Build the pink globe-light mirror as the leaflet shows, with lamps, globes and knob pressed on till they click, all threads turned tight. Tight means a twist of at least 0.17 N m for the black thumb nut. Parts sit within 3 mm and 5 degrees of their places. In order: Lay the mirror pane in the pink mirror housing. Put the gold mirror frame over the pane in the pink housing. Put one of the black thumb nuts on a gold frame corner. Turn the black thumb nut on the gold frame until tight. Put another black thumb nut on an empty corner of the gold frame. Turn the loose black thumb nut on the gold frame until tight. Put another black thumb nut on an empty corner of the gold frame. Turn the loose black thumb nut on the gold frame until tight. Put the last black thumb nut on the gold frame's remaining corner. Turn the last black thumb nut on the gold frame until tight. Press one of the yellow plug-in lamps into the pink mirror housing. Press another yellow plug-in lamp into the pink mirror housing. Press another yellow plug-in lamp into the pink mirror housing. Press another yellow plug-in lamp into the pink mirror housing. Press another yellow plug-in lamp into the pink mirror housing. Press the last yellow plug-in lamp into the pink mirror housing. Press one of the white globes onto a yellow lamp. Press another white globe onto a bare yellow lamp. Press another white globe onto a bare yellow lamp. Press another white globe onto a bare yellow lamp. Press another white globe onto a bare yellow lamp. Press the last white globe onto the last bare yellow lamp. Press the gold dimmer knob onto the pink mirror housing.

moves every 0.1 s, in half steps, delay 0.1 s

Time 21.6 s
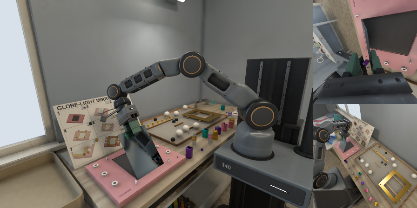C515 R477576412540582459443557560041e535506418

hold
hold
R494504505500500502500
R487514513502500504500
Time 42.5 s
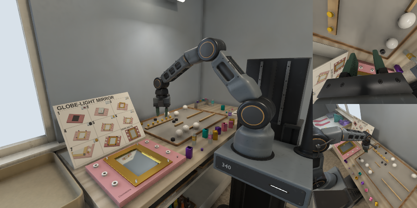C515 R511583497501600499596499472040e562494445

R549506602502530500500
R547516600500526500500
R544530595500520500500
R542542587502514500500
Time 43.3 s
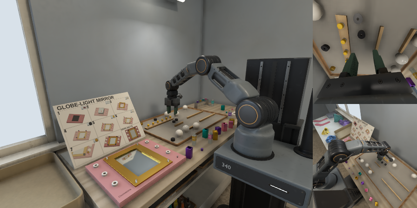C515 R528595532500600499585499448040e565511464

R508522519
R503508506
hold
hold
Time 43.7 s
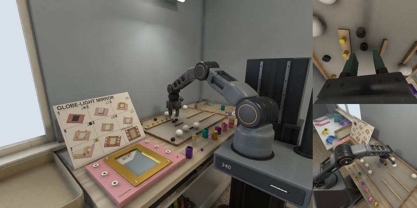C515 R530601537500600499586499448040e565516468

hold
hold
hold
R502518504
R505538508
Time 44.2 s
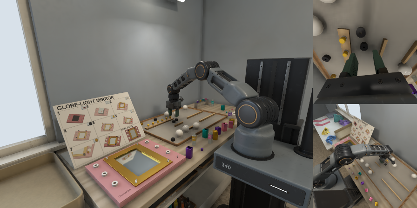C515 R530600537500600500586499448040e565516468

R505548510
R503544508
R502538504
R502530502
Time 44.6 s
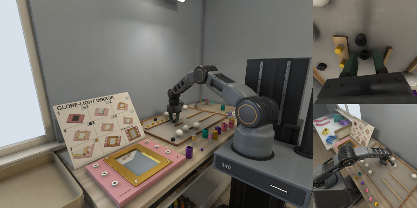C515 R531610538501600499586499448040e565521471

R500520500
R500514500
R500510500
hold
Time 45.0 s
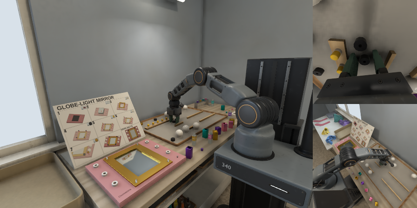C515 R531613539500600500586500448040e564524472

hold
R500510500498500500477
hold
hold
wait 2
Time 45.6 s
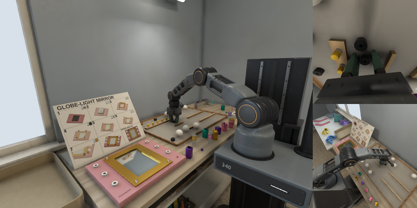C515 R531613539500600500586500448025e564524472

hold
R502506498
R502484498
R502454498498500500493
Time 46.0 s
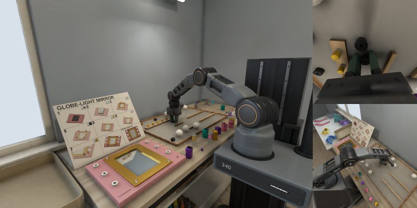C515 R531612539500600499586499448024e564523471

R500418500
R498398496500498500504
R493396487500486500500
R484404473500468500500
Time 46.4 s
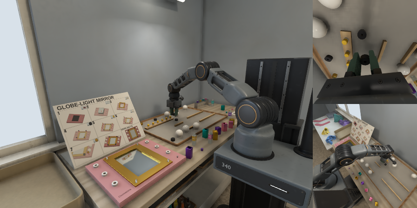C515 R531596538500600500586500450024e566517469

R474430458500448500500
R465458445500432500500
R460482435500422500500
R456494434500416500500
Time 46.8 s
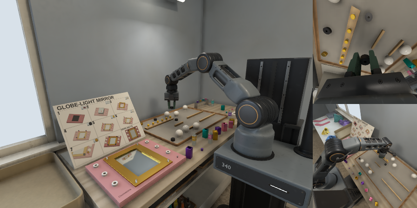C515 R524583527500600500600500495024e565504459

R458498431500416500500
R458500431500416500500
R458500431500416500500
R456500432500414500500
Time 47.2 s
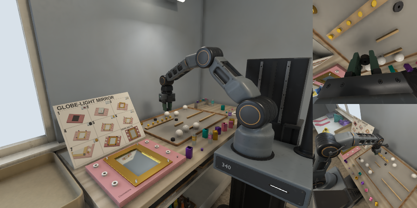C515 R516583515501600500588499547024e563500453

R458500431500414500500
R458500431500416500500
R458500431500416500500
R458500431500416500500
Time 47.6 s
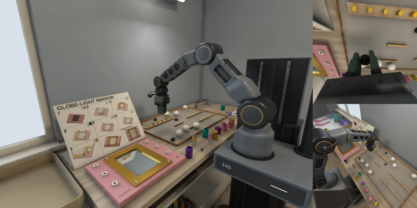C515 R507583501501600501545499589024e560496446

R458500433500416500500
R458500431498416500500
R458500431498414500500
R458500431500414502500
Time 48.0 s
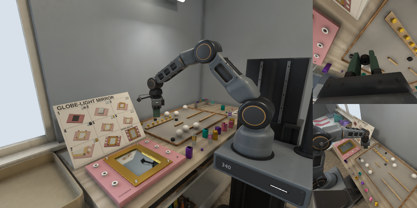C515 R498583486501600501486499599024e557494439

R458500431500416502500
R456500432500416500500
R456504430500418500500
R453512426500424500500
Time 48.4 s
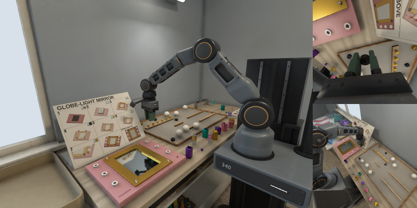C515 R489583472500600501431499573024e554494433

R453522424498436500500
R453532424498450500500
R456540428500468502500
R458546435500482502500
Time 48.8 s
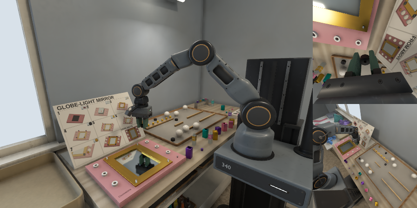C515 R478589455500600501407499536024e546497427

R467542449
R477532464
R488516481
hold
